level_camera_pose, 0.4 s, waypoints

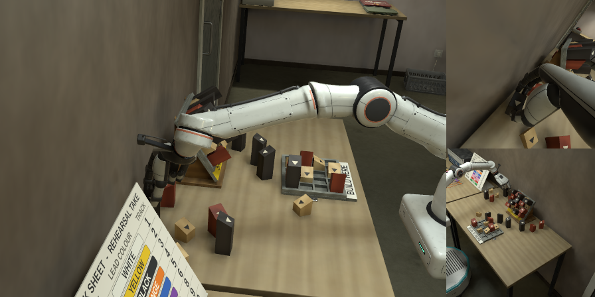R -149 708 1153, -25 97 -6, -20 0 98, 53, tips 22 29 177, 34 102 178, 9 103 178, -14 57 94, -30 55 85. Base. Camera 814, 3 44 90, 100 -6 0
R463677538475597494480500598053t500500500i500500500m500500500r500500500l500500500 B500500500

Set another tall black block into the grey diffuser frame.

R463681538474597495480500598039t499505500i500490500m500492500
